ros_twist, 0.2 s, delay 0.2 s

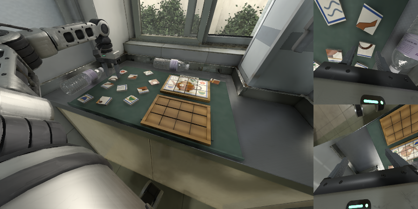R 399 -99 261, 0 0 -100, 0 100 0, 110. L 418 551 36, 0 0 -100, -32 95 0, 57. Base. Head 34 42. Camera 109 47 300, 61 42 -67, 56 -83 0

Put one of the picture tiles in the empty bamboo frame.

right_twist: {linear: {x: 0.000, y: 0.000, z: 0.000}, angular: {x: 0.00, y: 0.00, z: 0.00}}
right_gripper: {position: 0.110}
left_twist: {linear: {x: -0.001, y: 0.000, z: -0.011}, angular: {x: 0.00, y: 0.00, z: 0.00}}
left_gripper: {position: 0.042}
cmd_vel: {linear: {x: 0.000, y: 0.000}, angular: {z: 0.00}}
head: {pan: 0.00, tilt: 0.00}
